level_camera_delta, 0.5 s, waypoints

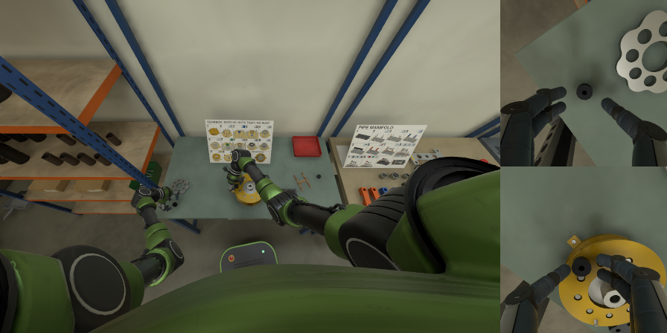R -80 915 395, 2 100 1, 60 -2 80, 35, tips 0 -27 145, 12 26 146, -12 26 146. L -455 957 301, -2 100 -4, 56 5 83, 48, tips 0 33 145, 12 -32 146, -12 -32 146. Base. Head -11 60. Camera 1827, 0 87 50, 100 0 0

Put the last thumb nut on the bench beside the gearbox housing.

R500502498501649502501t500501500i500501500m500500500 L500500500500500500501t500500500i500500500m500500500 B500500500
